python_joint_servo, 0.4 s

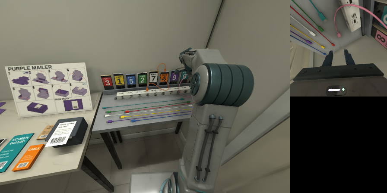R joints 11 16 -1 85 -33 71 -74, 558 -218 127, 7 -54 -84, 94 -26 24, 37. Torso joints 219. Head -2 38. Camera 10 147 464, 79 -3 -61, -3 -100 0
arm.servo_j([0.188, 0.283, -0.015, 1.477, -0.574, 1.237, -1.285])
arm.gripper.move(0.037)
torso.move(0.219)
head.move(-0.033, 0.661)

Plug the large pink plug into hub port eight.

arm.servo_j([0.092, 0.353, -0.018, 1.554, -0.807, 1.243, -1.279])
